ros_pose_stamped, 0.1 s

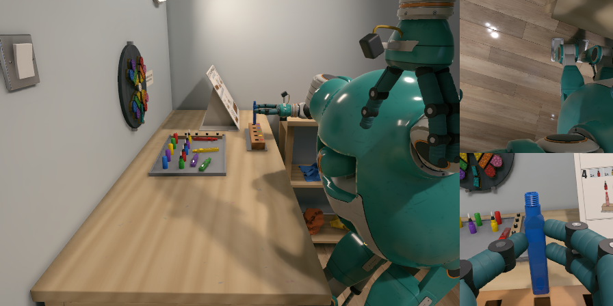R 119 -678 118, 97 -26 0, -26 -96 -3, 12, tips 0 -15 145, 12 13 146, -12 14 146. L 242 285 309, 0 0 -100, 0 -100 0, 126, tips 0 75 145, 12 -74 147, -12 -74 147. Base. Camera 580 645 441, -23 -91 -35, -97 25 0
right_pose: {position: {x: 0.1186, y: -0.6778, z: 0.1179}, orientation: {x: 0.699, y: -0.104, z: 0.702, w: 0.082}}
right_gripper: {position: 0.0116}
right_thumb: {thumb_x: 0.0000, thumb_y: -0.0150, thumb_z: 0.1447}
right_index: {index_x: 0.0115, index_y: 0.0133, index_z: 0.1463}
right_middle: {middle_x: -0.0115, middle_y: 0.0142, middle_z: 0.1461}
left_pose: {position: {x: 0.2423, y: 0.2850, z: 0.3091}, orientation: {x: 1.000, y: 0.000, z: 0.000, w: 0.000}}
left_gripper: {position: 0.1261}
left_thumb: {thumb_x: 0.0000, thumb_y: 0.0751, thumb_z: 0.1454}
left_index: {index_x: 0.0115, index_y: -0.0740, index_z: 0.1466}
left_middle: {middle_x: -0.0115, middle_y: -0.0740, middle_z: 0.1466}
base: {forward: 0.0000, left: 0.0000, turn_left: 0.000}

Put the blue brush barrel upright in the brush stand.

right_pose: {position: {x: 0.1172, y: -0.6780, z: 0.1160}, orientation: {x: 0.695, y: -0.105, z: 0.706, w: 0.081}}
right_gripper: {position: 0.0000}
right_thumb: {thumb_x: 0.0000, thumb_y: -0.0007, thumb_z: 0.1382}
right_index: {index_x: 0.0115, index_y: 0.0004, index_z: 0.1414}
right_middle: {middle_x: -0.0115, middle_y: 0.0031, middle_z: 0.1428}
left_pose: {position: {x: 0.2422, y: 0.2847, z: 0.3094}, orientation: {x: 1.000, y: 0.000, z: 0.000, w: 0.000}}
base: {forward: -0.0001, left: -0.0001, turn_left: 0.000}
